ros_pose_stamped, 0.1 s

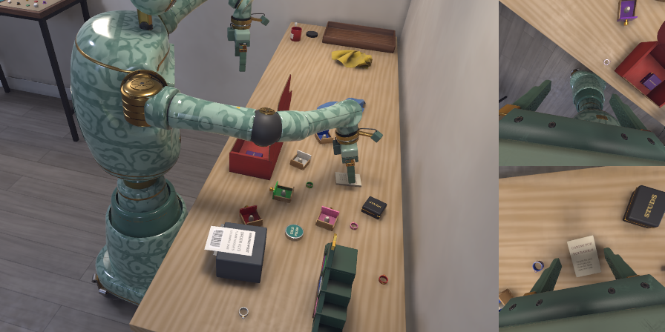R 683 -253 40, 25 -8 -97, -26 -97 2, 80. L 380 158 225, 0 0 -100, 0 -100 0, 110. Base. Camera 188 -1160 854, 14 75 -64, 99 -15 4
right_pose: {position: {x: 0.6828, y: -0.2534, z: 0.0400}, orientation: {x: 0.983, y: -0.129, z: 0.129, w: 0.025}}
right_gripper: {position: 0.0804}
left_pose: {position: {x: 0.3805, y: 0.1583, z: 0.2254}, orientation: {x: 1.000, y: 0.000, z: -0.001, w: 0.000}}
left_gripper: {position: 0.1100}
base: {forward: 0.0000, left: 0.0000, turn_left: 0.000}

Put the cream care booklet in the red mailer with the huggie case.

right_pose: {position: {x: 0.6812, y: -0.2541, z: 0.0353}, orientation: {x: 0.983, y: -0.126, z: 0.129, w: 0.020}}
right_gripper: {position: 0.0774}
left_pose: {position: {x: 0.3803, y: 0.1583, z: 0.2254}, orientation: {x: 1.000, y: 0.000, z: 0.000, w: 0.000}}
